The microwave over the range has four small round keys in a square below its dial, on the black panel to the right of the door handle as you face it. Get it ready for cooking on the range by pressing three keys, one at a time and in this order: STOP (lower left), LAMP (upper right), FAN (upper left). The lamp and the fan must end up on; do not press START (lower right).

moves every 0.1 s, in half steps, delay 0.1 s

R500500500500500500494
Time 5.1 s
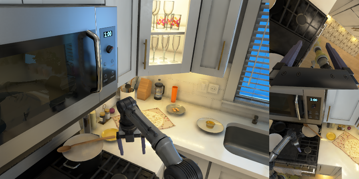C525 R504647406512599512599488498080e535604340

R503500506502502500500
R508498515508504499494
R515496534516508500500
R519492558526512500494
R519488574533512501500
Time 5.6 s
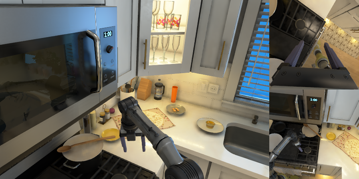C525 R506647412513597520599488492062e536604340

R517484578537510503494
R517480578537510503500
R515474577537508505494
R513470577537504505500
R513466575537504505494
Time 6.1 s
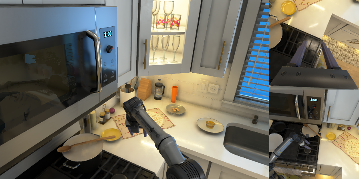C525 R511641433513586550598496480050e537604340

R512462571537502505500
R510458567537500507494
R508454566537498507500
R505450562537496505494
R502446556537494507500
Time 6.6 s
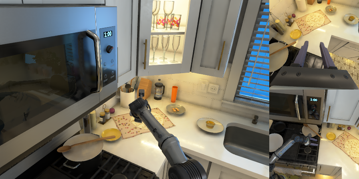C525 R514630453509564576598509481032e538604340

R498444553537492507494
R495444549535490505500
R492442544535488505494
R489440536535486505500
R486440530533484505494
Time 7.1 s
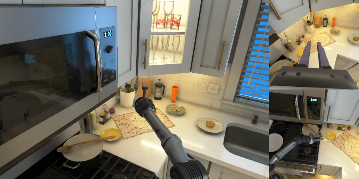C525 R513614466499535594598519494020e539604340

R481442525533482505500
R478442517531480506495
R473446510531478504500
R472448504529476504500
R476456500525478502500
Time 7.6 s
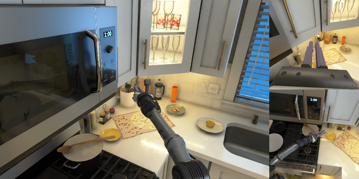C525 R507600471482509598596521516008e541605341

R481468497518484501500
R481478495512486500500
R481478495510484501503
R478478491512480500492
R471474482516476502500
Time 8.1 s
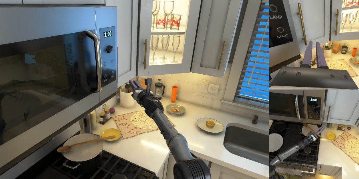C525 R501591470464491593591518537010e541604341

R464472473520472501500
R463476467520468499500
R464482461516466498500
R463488457514466498500
R465492453514466498500
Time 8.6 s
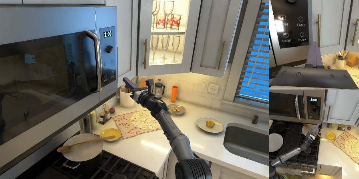C525 R491585461439478576576510564000e542604342

R466496448512464498500
R472500447510466497500
R477506451507468495500
R484506460506476497500
R488506475502484498500
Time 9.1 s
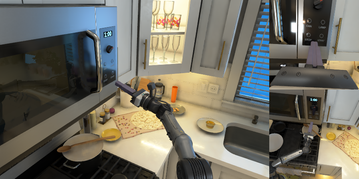C525 R484585448419473552553501585000e543604343

R492502487
R497500494500496500500
hold
hold
R500500502
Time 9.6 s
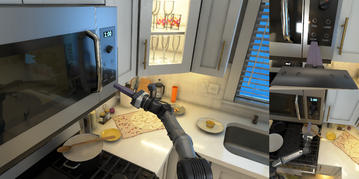C525 R482585445416474547548500588000e543604343

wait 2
R494492501
R488484504
R483476507
R477470509500502500500
R471470510
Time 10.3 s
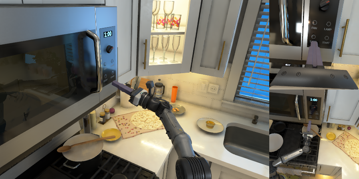C525 R480582446416474547548500588000e543604344

R469478513
R474486514
R477490511
R485496508
R491500505
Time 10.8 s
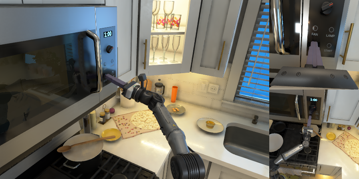C525 R473577449416474547549500587000e540605349

hold
R492500503500500502500
hold
hold
R500498500
R510496499
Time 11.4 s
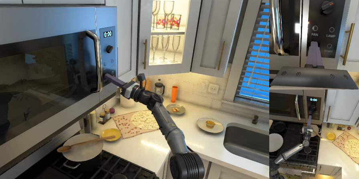C525 R472577449416473547549500587000e540606349

R527484502
R537474507
R537468517
R530464528
R519460536502500502500
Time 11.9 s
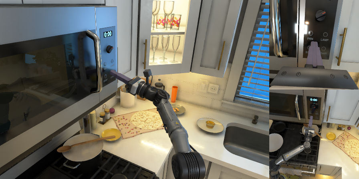C525 R479572451416473547549500587000e542606351

R508462539
R493472535
R484482529
R485492518
R489496510
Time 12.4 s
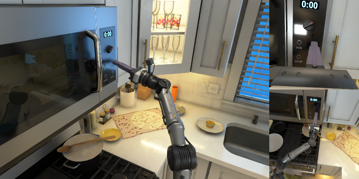C525 R480564460416473547549500587000e540611365

hold
R494500503
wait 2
R502500498
R508500489
R512500470
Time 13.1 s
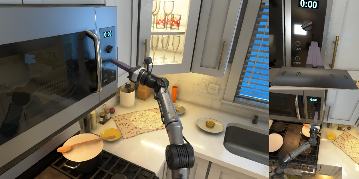C525 R479563461416472547549500587000e540612366

R509498452500500502500
R490500447
R471502454
R462500475500500500500
R463500493
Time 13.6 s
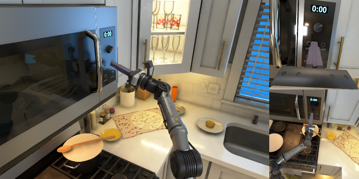C525 R478563450417471547549500587000e541607353

R472502504
R484500504
hold
hold
hold
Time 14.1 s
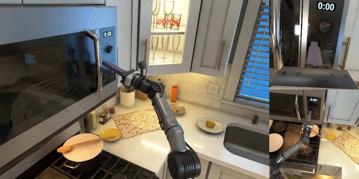C525 R472563450417471547549500587000e539607353

hold
hold
R503500495
R518502487500500500526
R545506473
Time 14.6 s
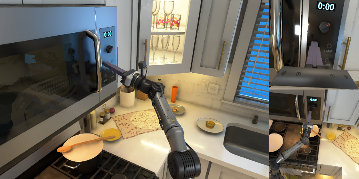C525 R472563449417471547549500587000e539607353

R569512462500500500540
R578522456500500500531
R577530458500500500540
R567530462500500500529
R556530468500498500516
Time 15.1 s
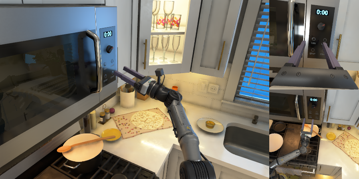C525 R490568439417471547549500587063e545603339

R539522476
R524514486
hold
R502502500
hold
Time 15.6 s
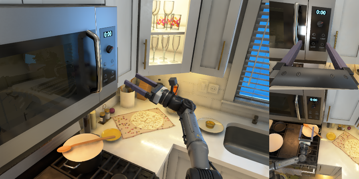C525 R500573434417471547549500587079e546603333

hold
R500500500
hold
hold
hold
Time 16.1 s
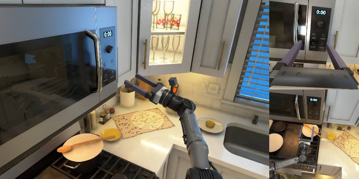C525 R500573434416471547549500587079e546603333

hold
hold
hold
hold
hold
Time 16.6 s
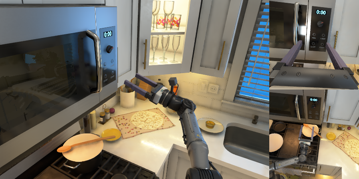C525 R500573434416471547549500587079e546603333

hold
hold
hold
hold
hold
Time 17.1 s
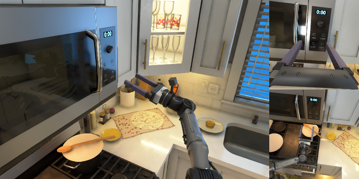C525 R500573434416471547549500587079e546603333

hold
hold
hold
hold
hold
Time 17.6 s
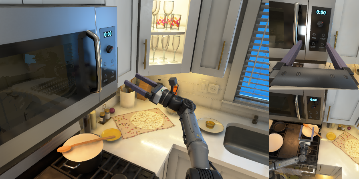C525 R500573434416471547549500587079e546603333

done
